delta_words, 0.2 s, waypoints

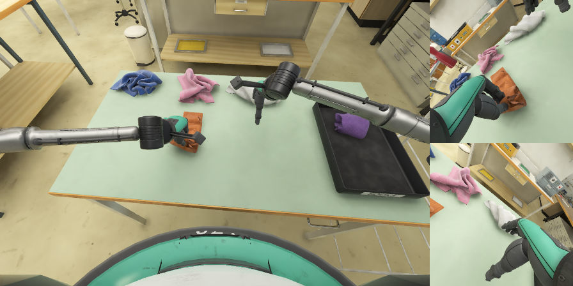R 145 455 438, 0 100 0, 8 0 100, 96, tips 15 -12 123, 21 106 124, 4 106 126, -13 106 122, -28 103 103. L -107 508 338, 1 100 3, -16 3 -99, 1, tips 16 -38 124, 21 -55 127, 4 -53 125, -12 -47 122, -27 -49 109. Base. Head 0 54. Camera 1371, 0 84 54, 100 0 0

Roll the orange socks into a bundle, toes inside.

R right 18 near 3 tipaway 0t500500500i500500500m500500500r500500500l500502499 L right 3 up 13 away 15 tipnear 4 tipleft 1 close 1t505460477i498525487m500509495r500500500l500500500 B500500500
